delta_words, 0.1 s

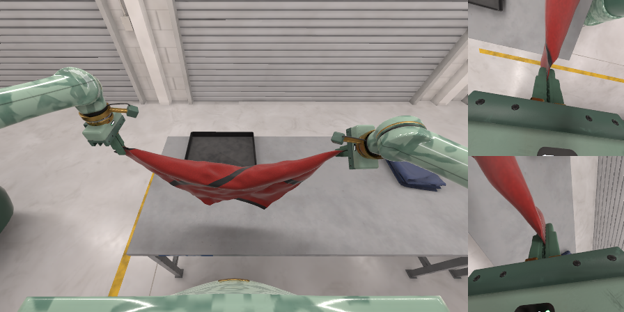R 332 424 386, -1 82 57, -1 -57 82, 2. L -352 419 392, -1 100 0, -1 0 -100, 2. Base. Head 0 49. Camera 1682, 0 75 66, 100 0 0

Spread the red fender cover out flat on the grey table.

R right 0 tipaway 0 close 2 L right 0 tipaway 0 close 2 B500500500 E499500
